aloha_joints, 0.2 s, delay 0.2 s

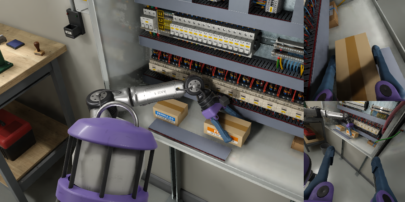R joints 46 31 -19 122 -84 69 -14, 421 -64 204, 13 96 -24, 99 -15 -3, 100. L joints -16 84 21 98 -63 59 -47, 493 471 53, 54 -51 -67, -70 -71 -3, 91. Torso joints 155. Camera 115 -292 889, 10 76 -64, 98 -19 -7
[-0.276, 1.468, 0.372, 1.709, -1.102, 1.027, -0.824, 0.91, 0.801, 0.545, -0.340, 2.134, -1.463, 1.206, -0.245, 1.00, 0.155]

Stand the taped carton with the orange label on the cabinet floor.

[-0.258, 1.363, 0.393, 1.713, -1.200, 1.091, -0.833, 1.00, 0.798, 0.545, -0.340, 2.136, -1.465, 1.205, -0.245, 1.00, 0.156]
